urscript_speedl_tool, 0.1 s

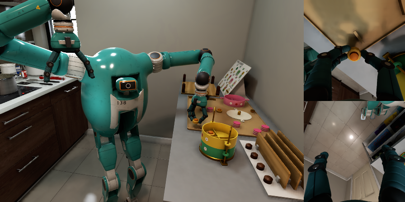R -284 162 646, 0 100 0, 83 0 55, 126, tips 0 -75 146, 12 74 147, -12 74 147. L 262 464 929, -2 100 0, 62 1 -79, 27, tips 0 24 145, 12 -17 146, -12 -24 146. Base. Camera 519, 1 36 93, 100 -3 0

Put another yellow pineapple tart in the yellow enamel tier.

speedl(in_tool([0.000, 0.000, 0.000, 0.00, 0.00, 0.00]), a=5) # right
rq_move(0) # right
set_thumb([0.000, 0.000, 0.000]) # right
set_index([0.000, 0.000, 0.000]) # right
set_middle([0.000, 0.000, 0.000]) # right
speedl(in_tool([-0.014, 0.005, -0.228, 0.00, 0.00, 0.00]), a=5) # left
rq_move(232) # left
set_thumb([0.000, 0.000, 0.000]) # left
set_index([0.000, 0.000, 0.000]) # left
set_middle([0.000, 0.000, 0.000]) # left
set_base([0.000, 0.000, 0.00])
